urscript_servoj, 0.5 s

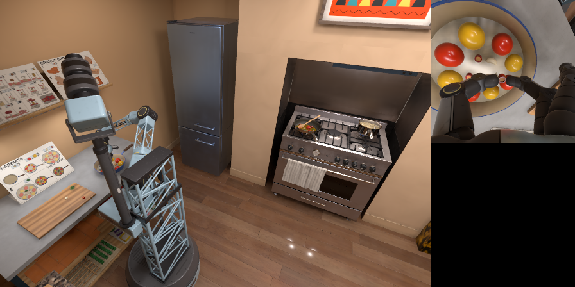R joints 64 63 66 103 -50 67 -107, 639 -177 63, -16 21 -97, -58 77 26, 12, tips 0 -20 157, 30 115 164, 0 15 160, -30 116 164. Torso joints 489. Base. Camera -882 619 1288, 41 -71 -57, -87 -50 0
servoj([1.1247, 1.0947, 1.1600, 1.8016, -0.8701, 1.1640, -1.8588])
rq_move(234)
set_thumb([0.000, -0.020, 0.157])
set_index([0.030, 0.115, 0.164])
set_middle([0.000, 0.015, 0.160])
set_ring([-0.030, 0.116, 0.164])
set_torso([0.489])
set_base([0.000, 0.000, 0.0000])

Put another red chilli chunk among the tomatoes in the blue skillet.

servoj([1.1077, 1.1243, 1.1018, 1.8071, -0.8944, 1.0938, -1.7960])
rq_move(239)
set_middle([0.000, 0.013, 0.159])
set_base([0.000, 0.000, 0.0001])
